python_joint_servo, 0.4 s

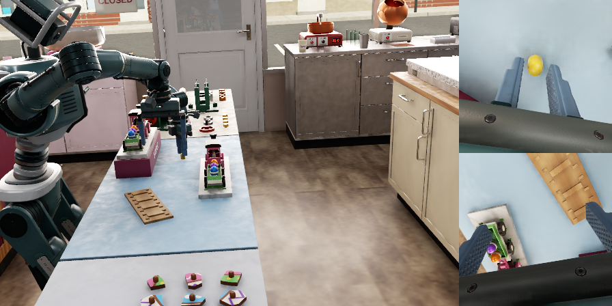R joints 123 37 -118 110 -67 76 153, 420 -150 1062, 0 0 -100, -100 0 0, 110. L joints 89 58 -112 102 -96 68 75, 437 301 870, 0 0 -100, 49 -87 0, 28. Torso joints 430. Base. Camera 591 -1632 1508, 2 95 -32, 100 -3 -5
right.servo_j([2.146, 0.649, -2.068, 1.912, -1.175, 1.320, 2.665])
right.gripper.move(0.110)
left.servo_j([1.546, 1.017, -1.951, 1.783, -1.675, 1.186, 1.302])
left.gripper.move(0.028)
torso.move(0.430)
base.move(0.000, 0.000, 0.000)

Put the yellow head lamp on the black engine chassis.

left.servo_j([1.522, 1.007, -1.956, 1.765, -1.688, 1.163, 1.302])
left.gripper.move(0.021)
